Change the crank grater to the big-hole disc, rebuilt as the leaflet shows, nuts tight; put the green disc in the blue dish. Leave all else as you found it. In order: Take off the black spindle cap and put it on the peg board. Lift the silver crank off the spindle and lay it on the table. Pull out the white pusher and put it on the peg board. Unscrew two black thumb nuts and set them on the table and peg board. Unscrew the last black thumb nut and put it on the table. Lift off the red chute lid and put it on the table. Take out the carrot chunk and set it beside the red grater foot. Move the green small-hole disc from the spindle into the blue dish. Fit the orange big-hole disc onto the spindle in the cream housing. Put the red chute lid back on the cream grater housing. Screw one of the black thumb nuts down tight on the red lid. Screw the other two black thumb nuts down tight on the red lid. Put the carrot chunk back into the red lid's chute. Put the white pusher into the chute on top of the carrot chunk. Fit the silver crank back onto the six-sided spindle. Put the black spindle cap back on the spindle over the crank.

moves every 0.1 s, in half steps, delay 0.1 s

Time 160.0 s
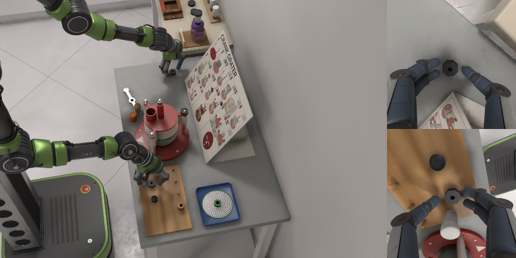C555 R471887461500600500400500510036t500473645i512526646m488526646e377798438 L489889598500600500577500564035t500526646i512474647m488474646e408783564

Rt500507498i500495499m500495499 Lt500497500i500502500m500502500
R496500498t500508497i500493498m500494498 Lt500496499i500502500m500502500
Rt500507498i500494499m500494499 Lt500492498i500506499m500506499
Rt500504499m500497499 Lt500489496i500509498m500508498
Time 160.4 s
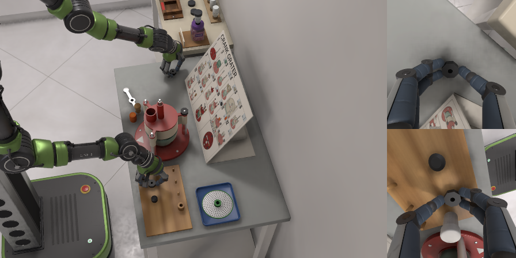C555 R471888461500600500400500510022t500481644i512520646m488519646e377798438 L489890598500600500577500564023t500520646i512480647m488479647e410782564

Rt500505499i500494498m500497499 Li500509497m500509497
R498490500 L498488500
R498474500 L498472500
R498448504t500506498 L494446492
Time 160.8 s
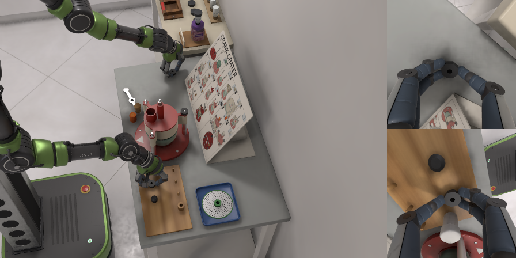C555 R470888461500600500400500510021t500481645i512520646m488518646e377798438 L489890598500600500577500564020t500518645i512481647m488480646e409782564

R500418508 L487420475
R499396520 L479410449500502500500
R500386538502500502500 L468412420500508500500
R499388560t500507498i500493498m500496499 L461424400500510500500
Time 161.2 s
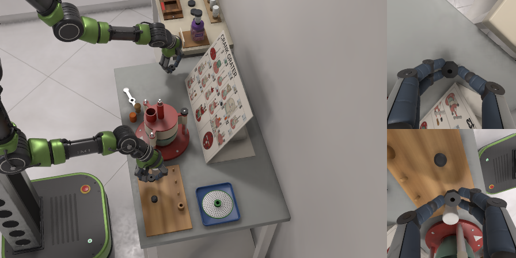C555 R471877463501600500401501510021t500481644i512520646m488518646e374798437 L488880595500600500577499564020t500518645i512481647m488480646e398789559

R502398580500502502500t500508498i500492498m500495499 L458434388500512500500
R503410596t500509497i500491497m500494498 L458440384500512502500
R502422604 L458440382498512502500
R502432604 L458440382498510502500
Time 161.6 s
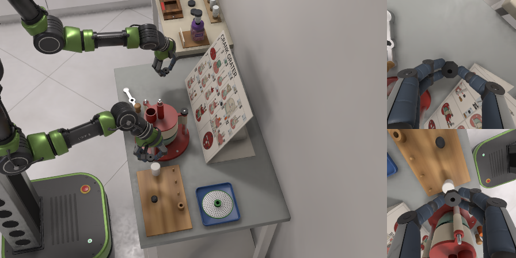C555 R471860474500600500401500511021t500482645i512520646m488518646e376798437 L481868578501600501581499559020t500518645i512481647m488480646e383795552

R501444592502502500500t500507498i500492498m500495499 L456440383498510500500
R500464572t500505498i500493498m500496499 L456442383500510500500
R497490548 L456442383500510500500
R497506526 L456442383500510502500
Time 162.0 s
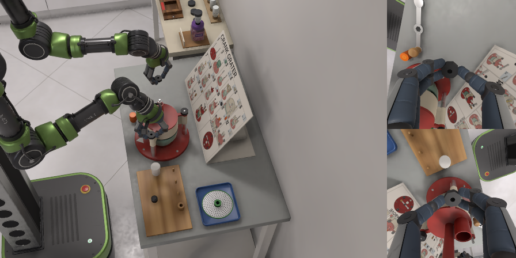C555 R472850490500600500401500511021t500481644i512520646m488518646e383798442 L475858559501600501584499554020t500518645i512481647m488480646e373797547

L458442384498510502500
L462450394498510502500
L467468408498510500500
L476490433
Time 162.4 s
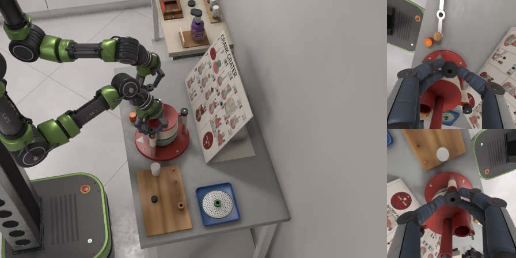C555 R471851493500600500401500512021t500481644i512520646m488518646e385798443 L468849540500600500587499549020t500518645i512481647m488480646e367798546

L482514457
L489524479
L494520492
hold
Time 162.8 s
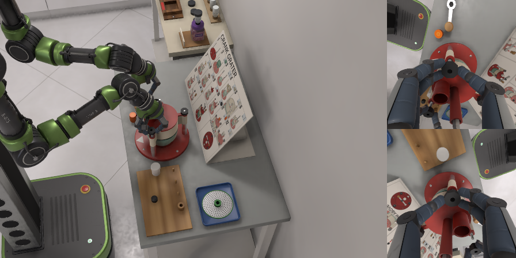C555 R471851493500600500401500512021t500481644i512520646m488518646e385798443 L465849531500600500588500547020t500518645i512481647m488480646e366798546

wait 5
L498500500
hold
hold
hold
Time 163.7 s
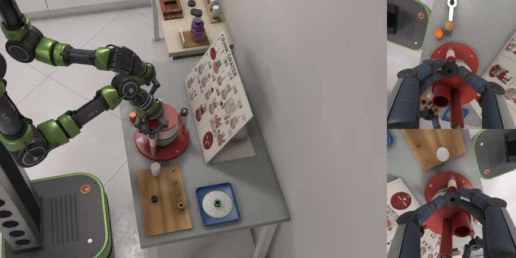C555 R471851493500600500401500512021t500481644i512520646m488518646e385798443 L465851531500600500589500547020t500518645i512481647m488480646e365798546

L498500500
R500502500 L498504500
R500506500 L498508500
R500510500 L498512500
R498510500 L498512500
R498512500 L498514500
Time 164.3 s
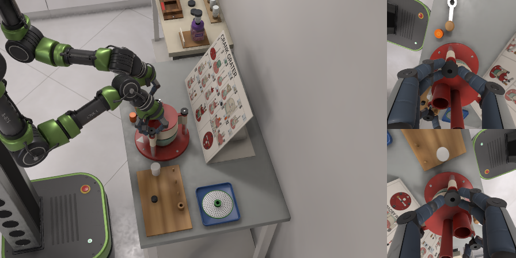C555 R472852493500600500401500512021t500481644i512520646m488518646e385798443 L465852531500600500588500547020t500518645i512481647m488480646e365798546

R498512500 L498512500
R498512500 L498512500
L498508500
hold
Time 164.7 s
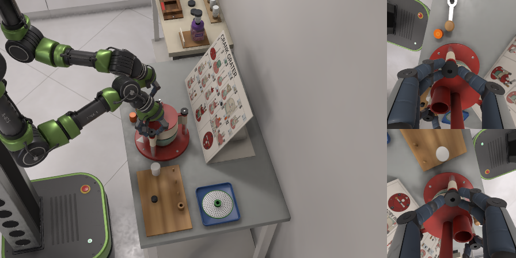C555 R471854493500600500401500512021t500481644i512520646m488518646e385798443 L465855531500600500589500547020t500518645i512481647m488480646e365798546

hold
Rt500505499i500494498
R496498504t500502500i500497500m500498500 L492498502t500496499i500503499m500503499
R481500525t500499500i500501500m500501500 L467498508t500501500i500499500m500499500
R466500542t500499500i500502500m500502500 L447500515t500502500i500498500m500498500
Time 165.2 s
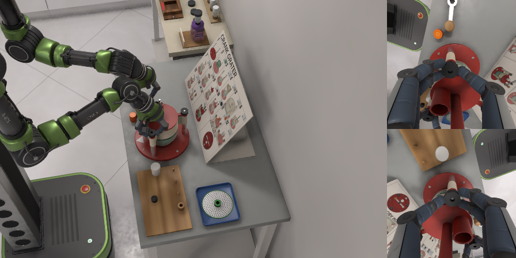C555 R471855493500600500401500512022t500480645i512520646m488518646e385798443 L464855531500600500589500547021t500519645i512481646m488481646e365798546

R470502528t500498499i500503500m500504500 L456500508t500501499i500496500m500496500
R482500499 L482502493t500498499i500495500m500496500
R492498469 L507500474m500498500
R495500454t500503499 L518500459t500494498i500498500
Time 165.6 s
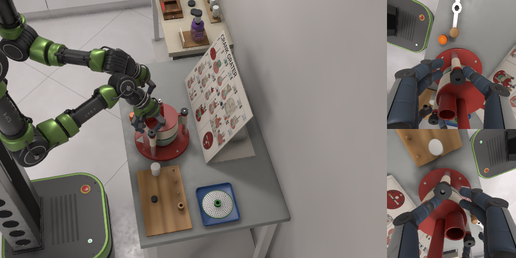C555 R468855497500600501401500511031t500474645i512522646m488521646e385798443 L460855532501600500588499547033t500528646i512478646m488477646e360798547

R487502445t500505499 L515498447t500493498
R485502441t500509498 L513498445t500491497
R513502449t500512498 L534498470t500489497
R548498465t500512497 L558498503t500489497
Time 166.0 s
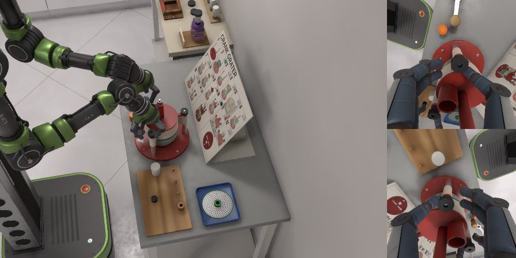C555 R468855490500600501401500511032t500473645i512523646m488522646e381798440 L463855525500600500588500547032t500526645i512477646m488477646e365798546

R556498497m500501500 L548498533t500496499
R539498528t500498501i500501500 L520500545t500503501
R517500551t500495502m500500501 L487502549t500506502m500499500
R509498561m500493499 L473502555
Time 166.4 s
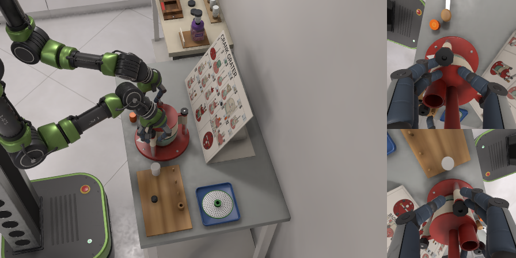C555 R474855488499600500401499511030t500480644i512523646m488532647e385798442 L469855528500600500588500547031t500521644i512469647m488477646e371798544

R513500563m500487498 L475502557i500510499
R509500559m500486497 L475500553i500511498
R478500545t500499500i500492499m500489498 L457502524i500509498m500507499
R443500525i500487498m500497500 L439502487i500502500m500511499
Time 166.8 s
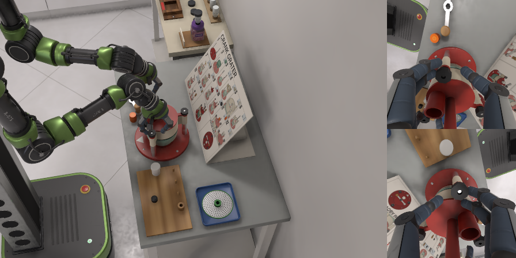C555 R475855497500600500401500511034t500477645i512533648m488522646e390798446 L465855536500600500588500547035t500525645i512477646m488468647e366798546

R440500495i500488498m500502501 L456500462i500498501m500510499
R464498470i500497499m500504501 L484496455m500503500
R486498455t500499500i500501500 L512496459m500499500
R497500452 L522498457
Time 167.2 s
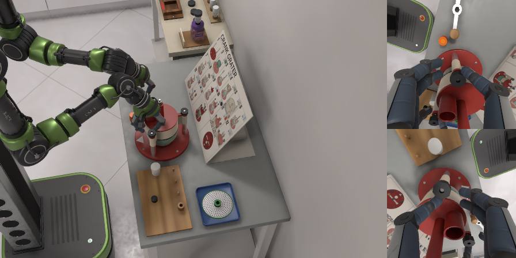C555 R468855498500600501401500511030t500475645i512521646m488522646e385798443 L459855532501600500588499547033t500527646i512477647m488478646e360798547

R489502445i500502501 L519500449
R483502445t500505499 L515500449t500493499
R513502451t500508499 L534498472t500492499
R550498467t500508499 L558496503t500492499
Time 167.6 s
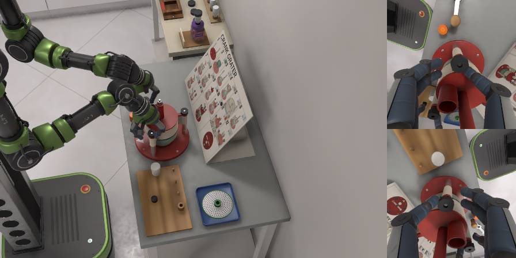C555 R468855490500600501401500511035t500471646i512524647m488523646e381798440 L463856525500600500588500547034t500528646i512477647m488476646e365798546

R558498497t500504500 L548498531t500497499
R539500528t500499500 L520500545t500501500
R517500549 L487502549
R509498561m500492499 L473502555i500506499
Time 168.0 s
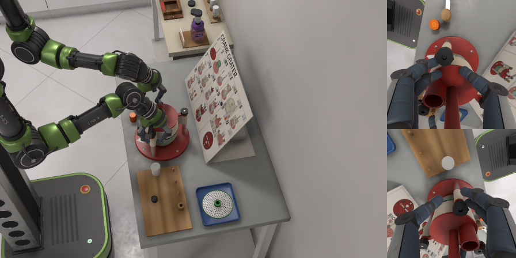C555 R474855488499600500401499511035t500476645i512524647m488533648e385798442 L469855528500600499588500547034t500523645i512468648m488476646e371798544

R513498563m500487498 L475502559i500511498
R509498559m500485497 L475502553t500501500i500512498
R477498547m500488497 L457502524i500509498m500507499
R443500525i500487497m500497499 L439502487i500502500m500511499
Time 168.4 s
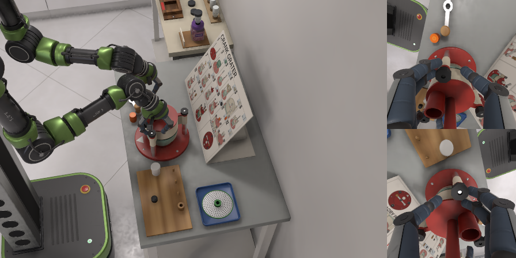C555 R475855497500600500401500511036t500475645i512534648m488522646e390798446 L465855536500600500588500547035t500525645i512477646m488468648e366798546

R440500495500500500500i500488497m500502501 L456500464i500498500m500510498
R464498468i500497499m500504501 L484498457m500503500
R486498455i500501500 L510496457m500499500
R497500452i500503501m500502501 L522498455
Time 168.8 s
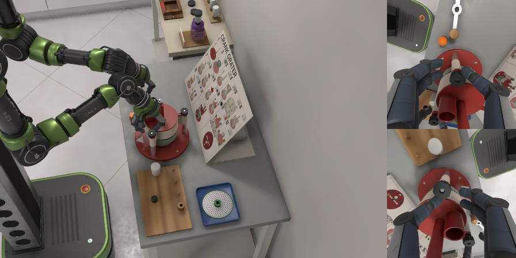C555 R468855497500600501401500511031t500474646i512521646m488522646e385798443 L459855533500600500588499547033t500527646i512477646m488478646e360798547

R489502447i500502501 L519500449
R483502447t500506499 L515500449t500492499
R513502453t500507499 L533500474t500492498
R550500467t500508499 L558498505t500492498
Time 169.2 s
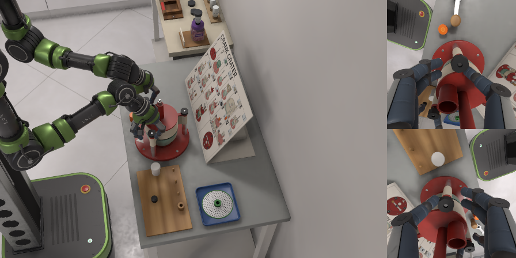C555 R468855490500600500401500511036t500471646i512524647m488524647e381798440 L463856525500600500588500547034t500528646i512476646m488476647e365798545

R558498497t500504500 L548498533t500498499
R539500528t500499500 L520500545t500501500
R517500549t500498500 L487500547t500502501
R509498561m500492498 L473502555t500502501
